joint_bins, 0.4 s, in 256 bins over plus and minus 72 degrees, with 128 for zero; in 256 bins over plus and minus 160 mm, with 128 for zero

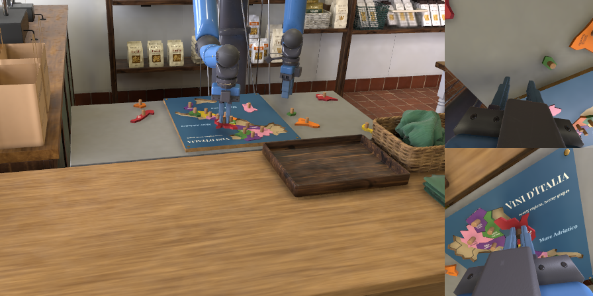R joints 7 19 87 -1 -107 15, 546 -279 55, 0 -1 -100, -39 -92 1, 11. L joints -29 -6 118 0 -111 75, 348 67 47, 0 -1 -100, 72 -70 1, 38. Torso joints 751. Base. Camera 2026 -866 719, -84 33 -44, 35 94 4

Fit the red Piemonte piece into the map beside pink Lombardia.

108 130 126 129 129 197 0 161 112 142 128 130 85 102 128 128 128 128
